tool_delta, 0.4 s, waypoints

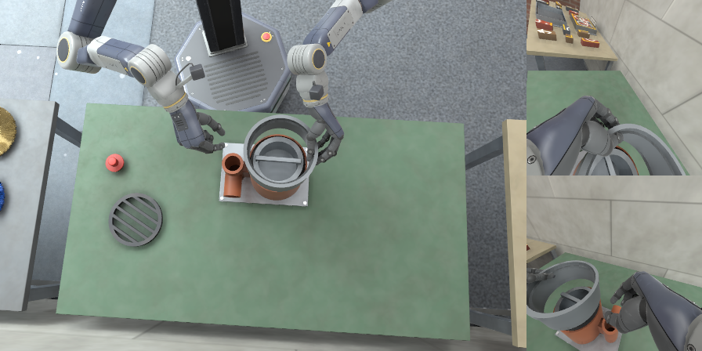R -113 999 286, 57 82 1, 1 0 -100, 6, tips 15 31 125, 15 62 125, 6 44 75, -10 40 66, -22 39 60. L 115 1029 244, -38 56 -74, -93 -25 29, 4, tips 16 -36 124, 21 -53 125, 6 -56 125, -12 -56 120, -28 -50 109. Base. Camera 1308, -1 98 19, 100 1 0

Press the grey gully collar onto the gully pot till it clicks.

R500500500t500500500i500501500m500500499r500500500l500500500 L472496523497500500496t509456473i499524487m499514492r501506497l501501499 B500500500
